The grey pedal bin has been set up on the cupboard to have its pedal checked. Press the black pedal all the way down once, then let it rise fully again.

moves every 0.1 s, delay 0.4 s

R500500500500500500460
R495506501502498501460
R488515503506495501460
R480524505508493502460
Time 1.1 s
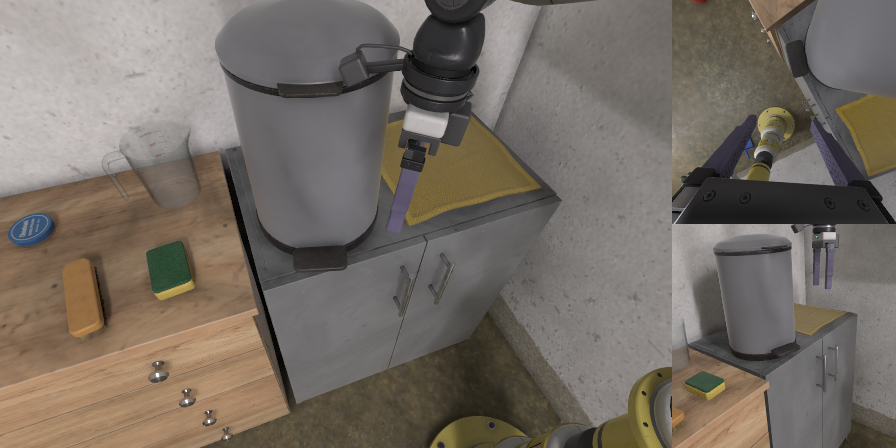C551 R521588326491600496528507596080e586513289

R473529505509492503460
R471533505510492503472
R470534505510492503500
R470534506510492502500
R471534507510492503500
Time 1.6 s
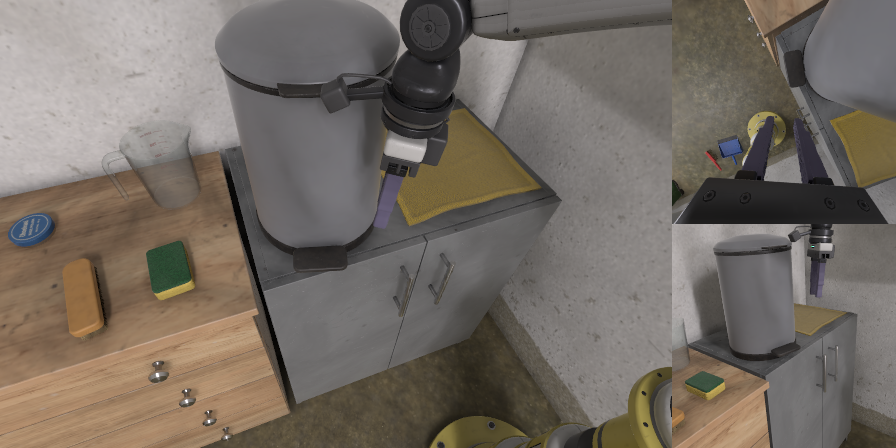C551 R513597328489599505519497598014e581516290

R476533508509492503500
R482530508509492503500
R489523507508493503500
R494514505507494502500
R497506503505496501500
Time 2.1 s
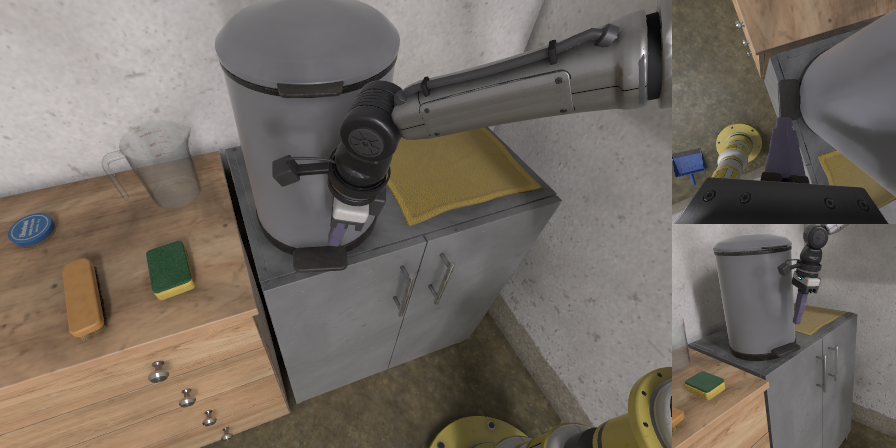C551 R496618332481596522503478597000e568524291

hold
R500500500
hold
hold
R500505503
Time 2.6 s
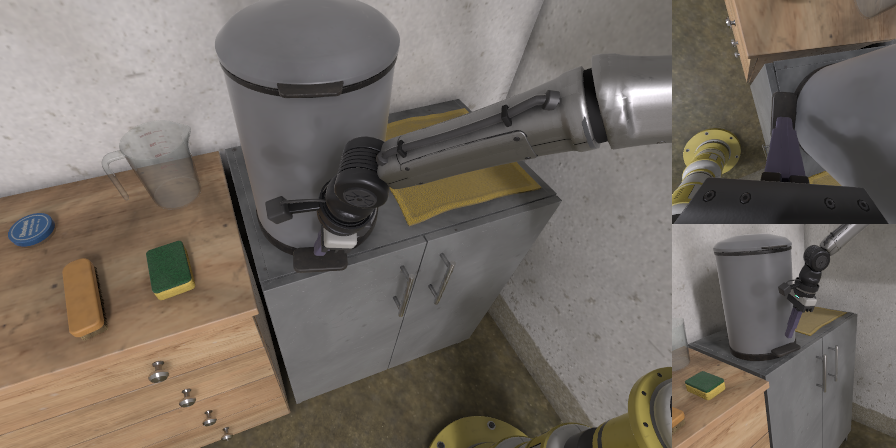C551 R494623334477593529496469595000e565527291

R499513507
R498519508
R499519506
R500517504
R500514502
R501513500
R501513499
